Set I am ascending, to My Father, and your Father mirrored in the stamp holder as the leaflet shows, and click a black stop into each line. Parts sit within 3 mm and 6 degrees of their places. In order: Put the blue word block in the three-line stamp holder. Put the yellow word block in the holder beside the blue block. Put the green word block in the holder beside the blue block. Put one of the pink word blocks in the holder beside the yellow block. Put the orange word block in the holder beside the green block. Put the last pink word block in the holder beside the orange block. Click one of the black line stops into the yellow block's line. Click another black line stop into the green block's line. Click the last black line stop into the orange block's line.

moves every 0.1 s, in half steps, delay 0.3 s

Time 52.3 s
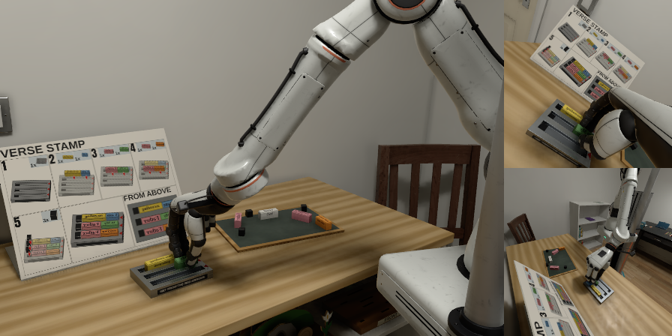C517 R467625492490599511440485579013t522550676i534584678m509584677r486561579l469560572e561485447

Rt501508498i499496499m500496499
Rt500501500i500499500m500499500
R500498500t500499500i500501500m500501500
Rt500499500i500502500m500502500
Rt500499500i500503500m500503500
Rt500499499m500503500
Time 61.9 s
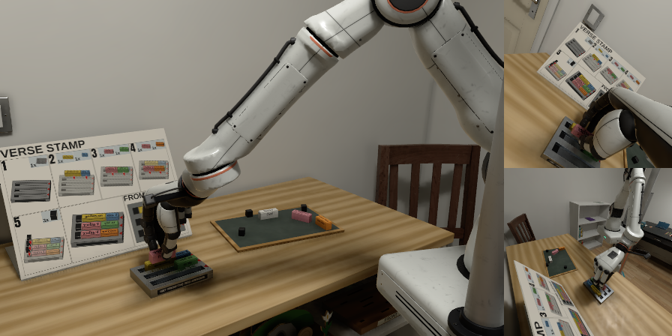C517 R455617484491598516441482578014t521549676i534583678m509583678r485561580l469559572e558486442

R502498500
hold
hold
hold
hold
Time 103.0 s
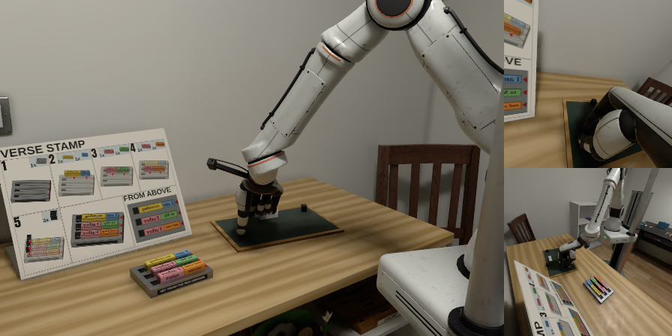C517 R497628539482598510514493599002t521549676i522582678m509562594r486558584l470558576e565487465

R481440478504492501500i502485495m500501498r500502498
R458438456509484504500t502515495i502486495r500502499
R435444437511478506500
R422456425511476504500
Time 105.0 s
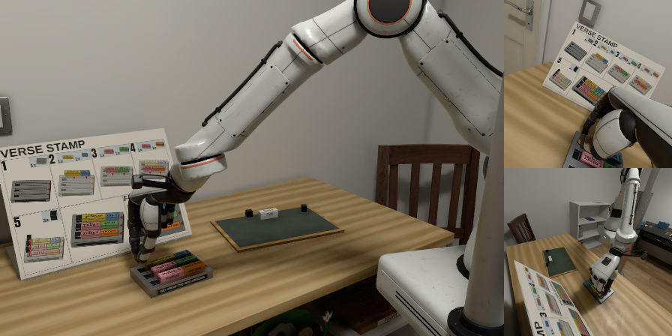C517 R442619485481598495442492581003t521549676i522582678m510564589r486561580l469560572e554490448

hold
Rt502513496
hold
hold
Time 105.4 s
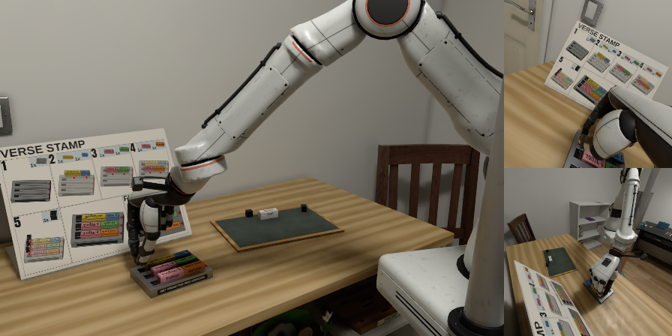C517 R442620485481598495441493580003t521549676i523583678m510564589r486561580l469560572e554491448

R505504503500500502500
R507512505
R507514505
R505510505
R505504503
hold
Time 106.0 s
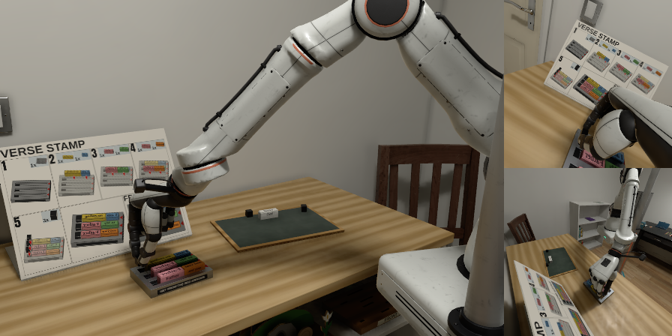C517 R443622485480598495441492580003t522549676i523583678m510564589r486561580l469560572e554491448

hold
hold
hold
R504502499
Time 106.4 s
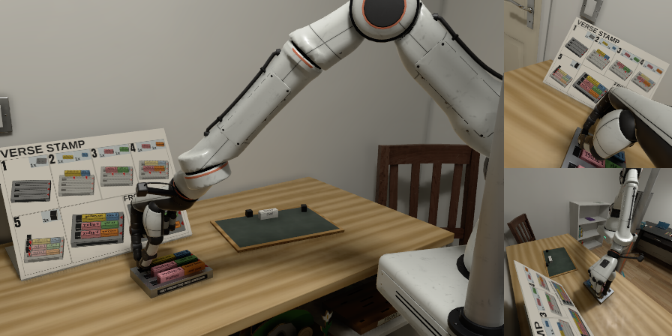C517 R443623486480598495441492580003t522549676i523583678m510564589r486561580l469560572e553492449

R506506501
R504508501
R502506500
hold
R504502499
hold
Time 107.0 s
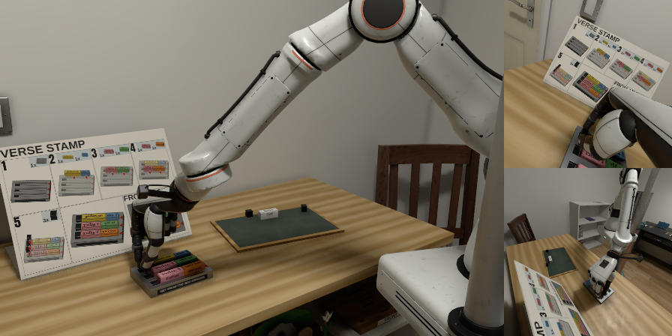C517 R444624486480598495441492580003t522549676i523583678m510564589r486561580l469560572e553492449

hold
hold
Rt500507498i501493498
Rt499500500i500499500
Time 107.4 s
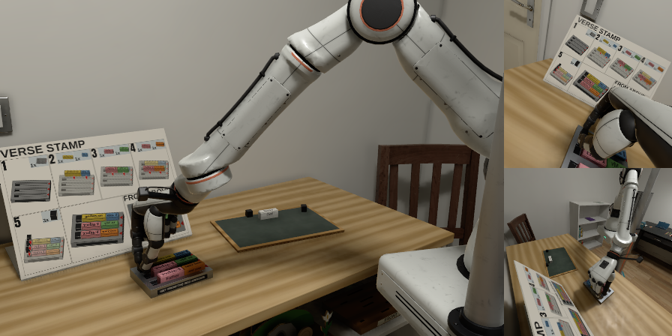C517 R444625486480598495441492580003t522549676i523583678m510564589r486561580l469560572e552492449

Rt500499500i500501500
Rt500498500i500501500
Rt500497500i500501499
Rt499496500i500502499
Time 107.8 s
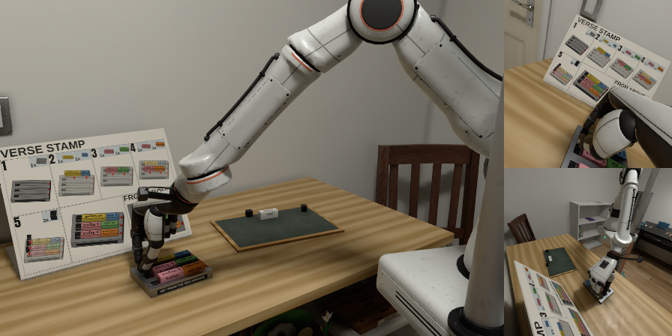C517 R444625486480598495441492580004t523549676i522584678m510564589r486561580l469560572e552492449

hold
Rt498496500
R502498500
hold
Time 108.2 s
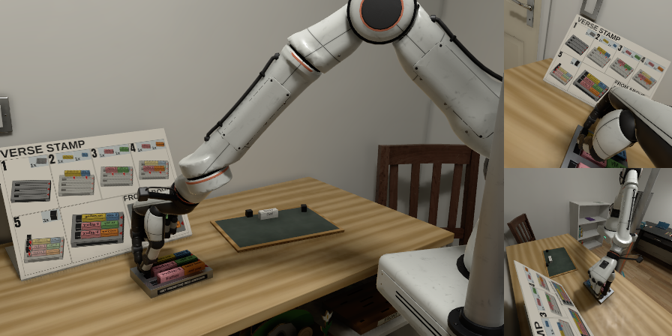C517 R444625486480598495441492580007t524547676i522586677m510564589r486561580l469560572e552492449

R502496500t497498501
R500492498
R499486496506500499500
R500476492519500494500
R497474495523500493500t499500500i499503501m499498517r500496514l501496512
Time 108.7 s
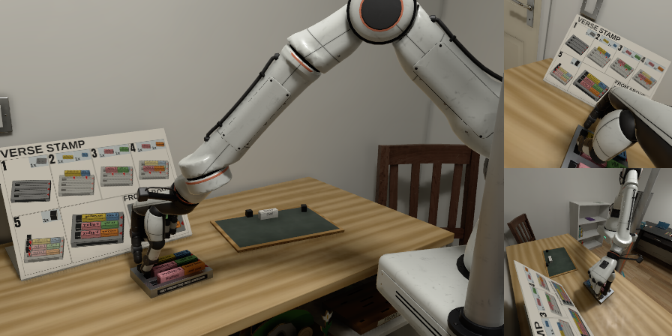C517 R444625486480598495441492580010t523544676i522587677m510564589r486561580l469560572e552492449

R493482504t500507498i500497499m499498515r500496513l501496511
R489494517t502516496i502487496m500500507r500499506l500499505
R490500521t502523493i503478493m500500496r500500496l501501497
R491504514t500494502i499506502m500500503r500500503l501500502
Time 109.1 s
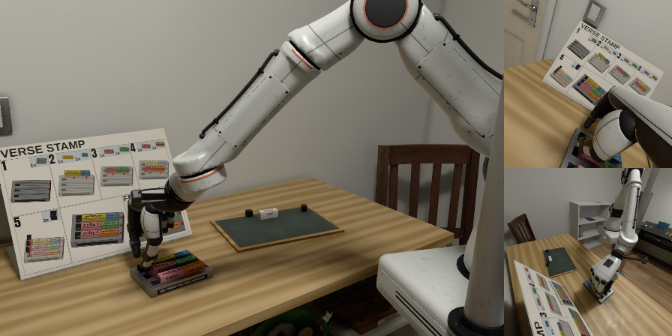C517 R443621486483598505441486579011t521543677i522588678m509562593r486559583l469558575e552492446

R495508507t499497502i499504502m500500503r500500503l501499502
R501508504t499489503i498510503m500500503r500500503l500499503
Rm500501502r500500502l500500502
R502498500
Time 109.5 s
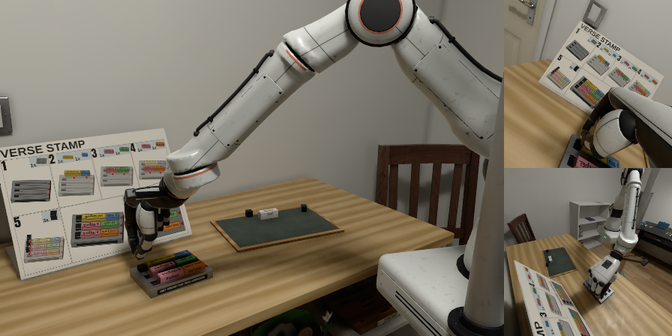C517 R441621489484599506440486579000t522557673i524577675m509561600r486557589l470556581e551493447

hold
Rt500498501
R502500500t500497501
R504506499
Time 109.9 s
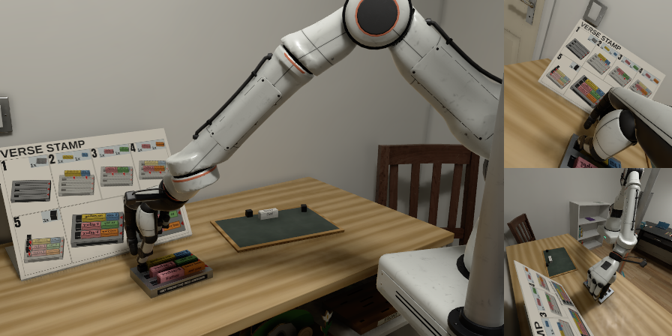C517 R440623490484599506440485579006t521547676i522587678m509562605r486557594l470556585e550494448

R506512499
R508518498
R506522499t499495502
R506520499t499493502
Rt499492502
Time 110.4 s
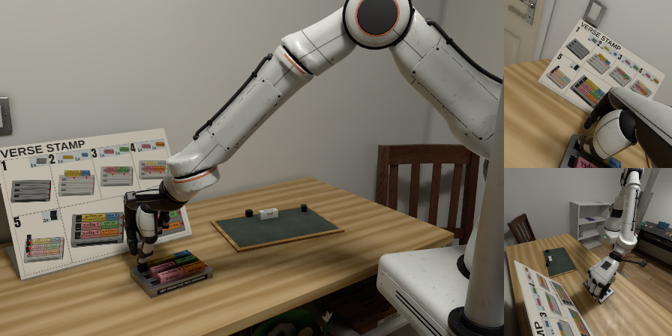C517 R441623490484598506440485579005t522548676i522587678m509562605r486557594l470556585e550494448

R502508502t499490503
R500498500t499489503
R500498500t499489503
R502500500t499491502
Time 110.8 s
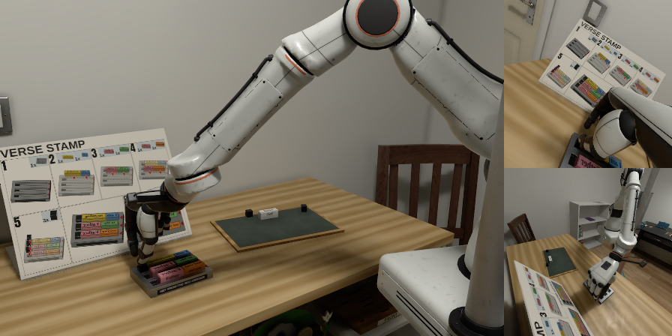C517 R441623489483598506440485579002t522551675i522587678m509562605r486557594l470556585e550494448

Rt499492501
hold
hold
hold
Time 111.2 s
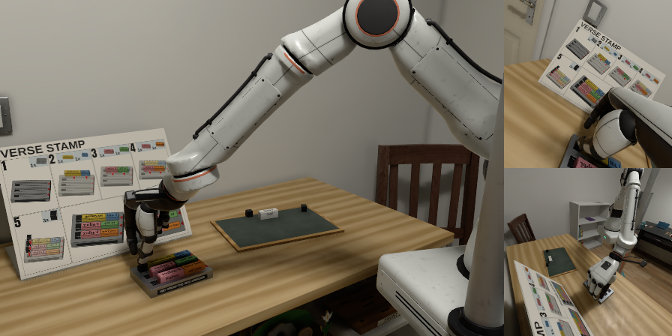C517 R440622490484598506440485579008t521545677i522587678m509562605r486557594l470556585e550494448

R502496498t500496501
R501490496
R500480498t500499500
R505468503500504502500t500504499
R520454526498524509500t500505499
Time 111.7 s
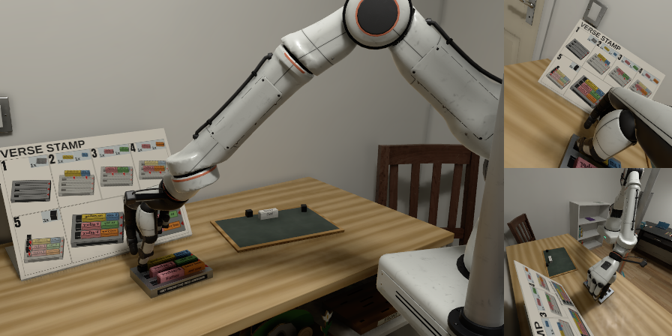C517 R440622490484599506440485579011t521542678i522587678m509562605r486557594l470556585e550494448

R538446553493546514500t500504499
R556456578491560516500t500503499
R568470594491566516500
R573482600491568514500
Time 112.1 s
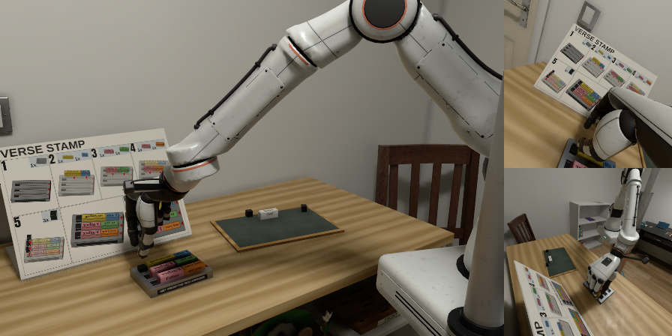C517 R442616492481598507447484583010t521543677i522587678m509562605r486557594l470556585e553491447

R575492600492566512500
R575498600493564508500
R577500600493564506500
R581502597492564502500
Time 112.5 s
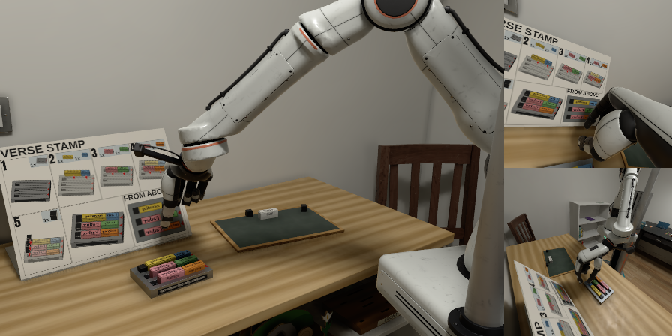C517 R455608511473596511494487599007t521546676i522587678m509562605r486557594l470556585e558488450

R580504595493562497500
R581508591495560495500
R583510590494560493500
R575518580494556491500
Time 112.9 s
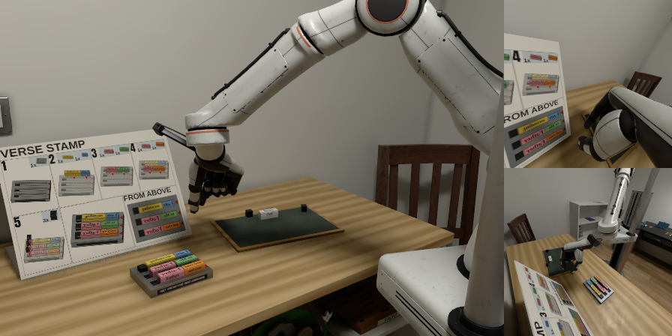C517 R474608536476595519546494588007t521546676i522587678m509562605r486557594l470556585e557492460

R566526567494550491500
R552532550496542493500
R538530533497532495500
R522524518499520496500
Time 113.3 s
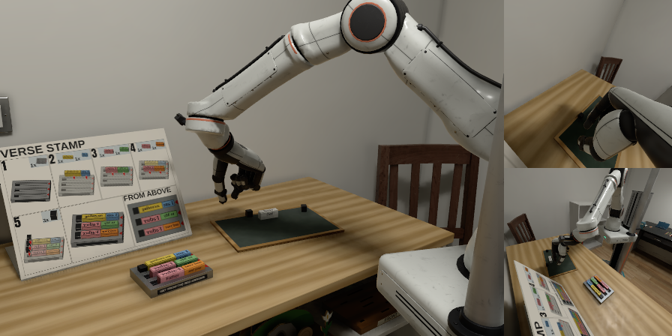C517 R490610552487597522576496565007t521546676i522587678m509562605r486557594l470556585e554499469

R513516512499512496500
R507508505
hold
hold
